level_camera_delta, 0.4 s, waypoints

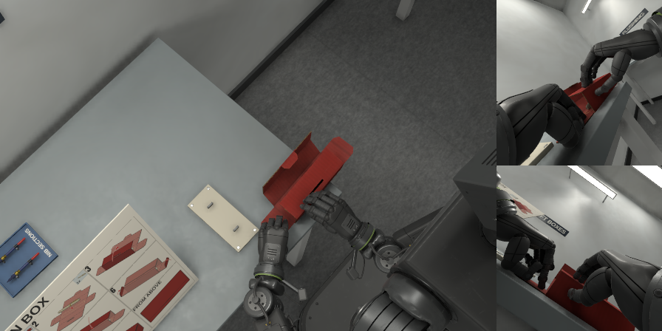R 112 1427 380, -78 41 47, -32 -91 27, 18, tips 13 24 104, 18 55 105, 4 56 105, -10 55 102, -23 57 91. L 62 1460 355, 18 70 69, -5 71 -70, 0, tips 17 -37 67, 14 -43 105, 5 -37 62, -9 -34 56, -19 -33 50. Base. Camera 1467, -1 95 32, 100 1 0

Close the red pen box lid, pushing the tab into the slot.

R498502500500500499498t500499500i500501500m500495498l500500500 L490485495499500500500i500501499m500500500r500500500l500500500 B500500500
